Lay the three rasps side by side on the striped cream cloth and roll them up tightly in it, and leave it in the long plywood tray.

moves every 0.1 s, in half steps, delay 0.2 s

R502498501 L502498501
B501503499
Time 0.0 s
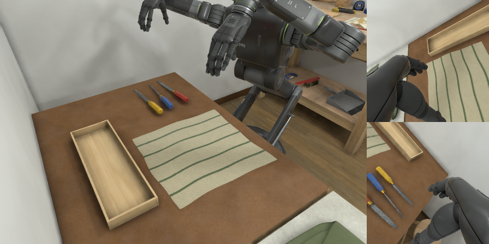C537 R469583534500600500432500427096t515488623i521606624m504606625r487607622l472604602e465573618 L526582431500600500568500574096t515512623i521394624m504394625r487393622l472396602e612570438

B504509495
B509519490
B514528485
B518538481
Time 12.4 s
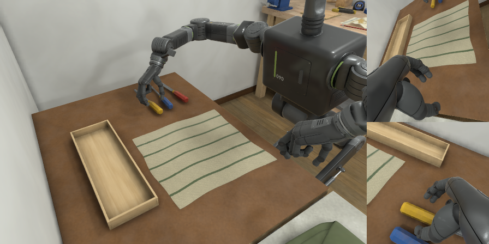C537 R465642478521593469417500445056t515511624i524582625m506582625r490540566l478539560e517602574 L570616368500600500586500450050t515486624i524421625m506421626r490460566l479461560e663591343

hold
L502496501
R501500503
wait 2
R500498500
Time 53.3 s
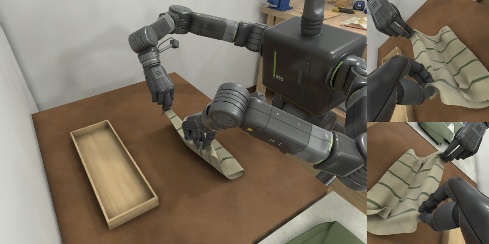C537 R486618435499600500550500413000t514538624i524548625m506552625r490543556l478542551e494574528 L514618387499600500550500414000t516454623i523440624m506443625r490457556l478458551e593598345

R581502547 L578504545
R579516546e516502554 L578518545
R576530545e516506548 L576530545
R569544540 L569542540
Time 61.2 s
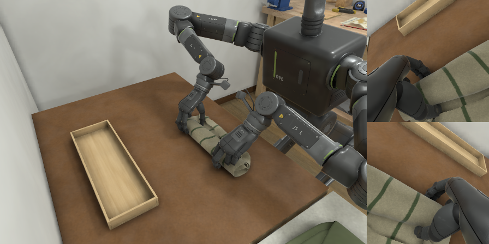C537 R504650442507599488413500450054t515511625i524579626m507580625r490540566l478539560e494579531 L530649400492599512586501550054t515490625i524423626m507418626r490460566l478461560e602614343

Rm500495500 Lm500506500
Rt500500499m500494499 Li500502499m500506499
Rm500494500 Lt500500499m500506500
Lm500505500
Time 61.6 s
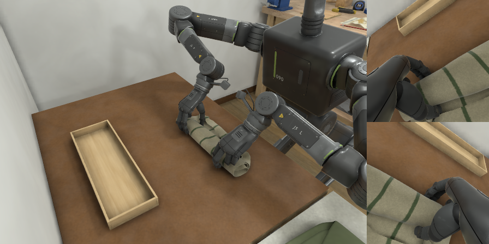C537 R504650442507599488413500450053t515511625i524578626m507578626r490540566l478539560e494579531 L530650400492599512586501550054t515491625i524423626m507422625r490460566l478461560e602614343

Rm499495500 Li500501500m499505500
Rm499494499 Lt500499500m499505500
Lm499505500
Lm500505500
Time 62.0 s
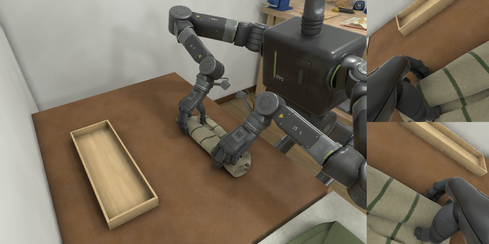C537 R504650442507599488414500450053t515509624i524578626m506575626r490540566l478539560e494579531 L530650400492599512586500550053t515492624i524424626m506425625r490460566l478461560e602614343

Rm500495500 Lm500506500
hold
hold
Rm500494499 Lm500507499
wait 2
Rt500504500i499498499m500498499
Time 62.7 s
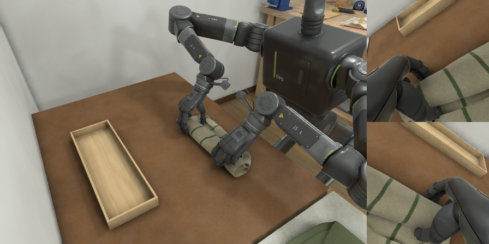C537 R504650442507599488414500450053t515508624i524578626m506575626r490540566l478539560e494579531 L530649400492599512586501550053t515493624i524424626m507427626r490460566l478461560e602614343

Rt501511500i499495499m500495499r500500499l501500499 Lm500507499
Rt501517499i499492499m500492498r500500497l501500497
Rt501521498i499492499m499490497 Lt500493501i500502500m499503499
Rt501520498i499492499r500500497 Lt501486500i499506499m499506498r500500498l501499498
Rt501515499i500494499m500491498r500500497l501501497 Lt501479499i499509499m499509497r500500497
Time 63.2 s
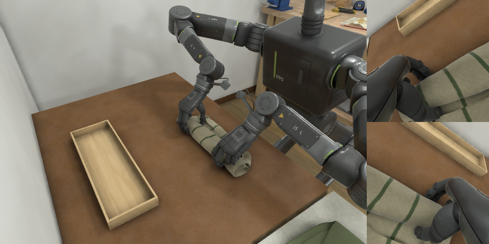C537 R505650442507599488414500450047t515512624i523574625m507574625r490540563l479539557e494579531 L530649400492599512586501550053t515494624i524424626m507428626r490460566l478461560e602614343

Rt501508500i500496500m500494500 Lt501479498m499511497l501500497
Rt501506500m500495500r500501498l500501498 Lr500500497l501500497
R502492501t501507500 L502488501t501480498i499509498m500511497r500500497
R502474501t501509499i500497499m500494499 L502470501t501481498i499510498m500511497l500500498
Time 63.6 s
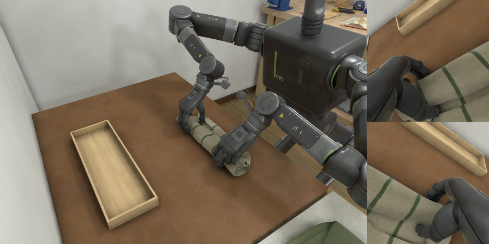C537 R504649442507599488414500450042t515514624i523572625m506571625r490541561l479540555e494579531 L530650400493599512586500550045t515488624i523426626m506430625r490460563l479461556e602614344

R504452501i500496499l500500501 L502446501t501485498i499510499m500507499r500500497l500500498
R504432501t500507499i500496499m500495499 L502430501t501487498l500500498e486460497
R502424501i500496500r500501499l500500499 L502424501r500499497l500499498e484454499
R500422500r500501498l500501498 L501420503t502483497i499512498m500505499l500499498e483454501
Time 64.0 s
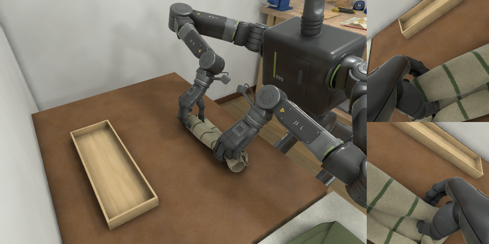C537 R505641442507599488414500450030t516522624i523568624m506566624r490541560l478540555e495574533 L530641400493599512586500550034t514483624i523428626m506439624r490460559l479460554e600609343

R502434501t500503500i500497500m500497500r500501497 L502432501t502482497m500506499r500499498
R502444501t500505499i500496500m500496500l500501498 L500442500i499513497r500499498l500499499
R502460501t500500501i500500501m500500502r500498508l501498506 L502458501t502482497i499513497l500499499
R500478500t499501501i500498501m500498501l501498507 L502476501t503481497m500504499r499499499
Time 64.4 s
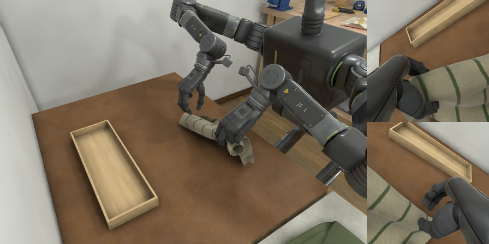C537 R505627442507599488414500450020t516528623i523563624m506561624r490542558l478541553e498567535 L530627400493599512586500550031t514482624i524429626m506443623r490459557l478459552e597601343

Rt499501501i500497501m500497501 Li499512498r499498499
Rt500504500i500495500m500495500 Li499512498
R502498501t500505500i500495500m500495500 L502496501t503481496m500505498
Rt500504500i500494500m500495500 Li499513497
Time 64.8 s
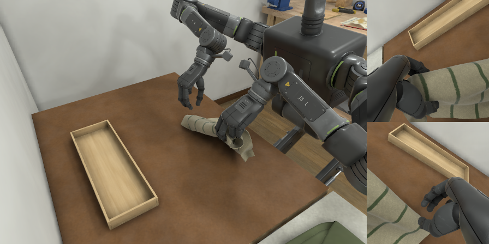C537 R504625442507599488413500450015t515530624i523560626m506558625r490540566l479539560e498566536 L530624400493599512586500550030t514481624i524431626m506443623r490457556l478458551e596600343

Rt500504500i500495500m500495500
Rt500504500i500494500m500495500
Rt500504500i500495500
Rt500504501
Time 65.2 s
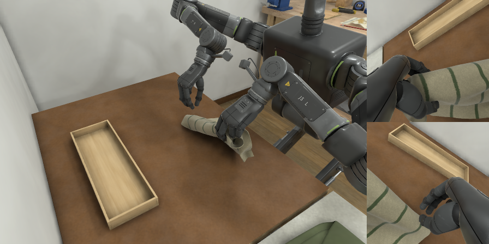C537 R505625442507599488414500450003t515535624i523554626m506552625r490540566l479539560e498566536 L530624400493599512586500550029t514481624i524431626m507443623r490457556l478458551e596600343

Rt500504500
Rt500505500
Rt500505500 L502498501
R502500501t499495502i502509502m501510502 L502504501
